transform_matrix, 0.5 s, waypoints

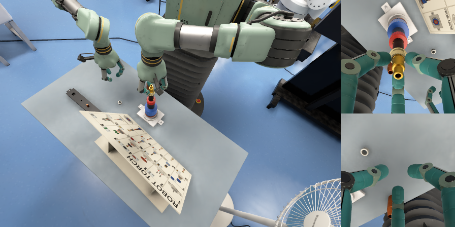R 393 -258 129, 0 0 -100, -99 -13 0, 30, tips 0 -23 146, 20 12 147, -19 11 147. L 443 -38 241, 0 0 -100, 94 -35 0, 23, tips 0 19 147, 17 -10 147, -17 -10 147. Base. Camera 746 103 744, -43 -6 -90, -39 91 12
right matrix: 0.132 -0.991 0.001 0.393 -0.991 -0.132 -0.001 -0.258 0.001 -0.001 -1.000 0.129; gripper: 0.030; thumb: 0.000 -0.023 0.146; index: 0.020 0.012 0.147; middle: -0.019 0.011 0.147
left matrix: 0.349 0.937 -0.002 0.443 0.937 -0.349 0.000 -0.038 -0.001 -0.002 -1.000 0.241; gripper: 0.023; thumb: 0.000 0.019 0.147; index: 0.017 -0.010 0.147; middle: -0.017 -0.010 0.147
base: 0.000 0.000 0.000

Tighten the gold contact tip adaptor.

right matrix: 0.132 -0.991 0.001 0.393 -0.991 -0.132 -0.002 -0.258 0.002 -0.001 -1.000 0.129; gripper: 0.029; index: 0.019 0.011 0.147; middle: -0.020 0.011 0.147
left matrix: -0.768 0.640 -0.002 0.443 0.640 0.768 -0.001 -0.039 0.001 -0.002 -1.000 0.241; index: 0.017 -0.009 0.147
